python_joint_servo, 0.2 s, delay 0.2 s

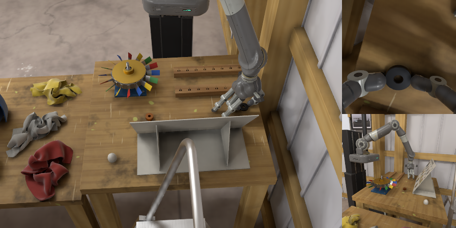R joints -30 52 11 98 -26 37 105, 500 350 3, 0 0 -100, 46 -89 0, 34, tips 0 -31 158, 30 121 160, 0 27 160, -30 121 160. Torso joints 861. Base. Camera 1544 160 1217, -63 -7 -77, -8 100 -3
arm.servo_j([-0.519, 0.907, 0.197, 1.708, -0.461, 0.644, 1.825])
arm.gripper.move(0.034)
arm.move_thumb(0.000, -0.031, 0.158)
arm.move_index(0.030, 0.121, 0.160)
arm.move_middle(0.000, 0.027, 0.160)
arm.move_ring(-0.030, 0.121, 0.160)
torso.move(0.861)
base.move(0.000, 0.000, 0.000)

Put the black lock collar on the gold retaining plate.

arm.servo_j([-0.517, 0.900, 0.199, 1.710, -0.460, 0.651, 1.820])
arm.gripper.move(0.017)
arm.move_thumb(0.000, -0.027, 0.156)
arm.move_index(0.030, 0.110, 0.168)
arm.move_middle(0.000, 0.022, 0.158)
arm.move_ring(-0.030, 0.110, 0.168)
